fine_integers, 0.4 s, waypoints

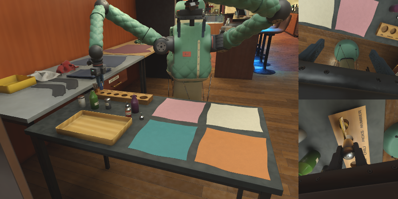R 536 -641 98, 0 0 -100, -96 29 0, 26. L 679 -79 403, 0 0 -100, -29 -96 0, 110. Base. Camera 1753 -198 525, -91 -9 -41, -8 100 -5
53595,-64141,9777,18695,-25219,26,2585,67862,-7904,40336,-31055,4628,22,11000,0,0,0

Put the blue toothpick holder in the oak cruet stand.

53567,-64057,8254,18703,-25226,34,2007,67800,-7898,40349,-31056,4629,16,11000,-3,-1,-2
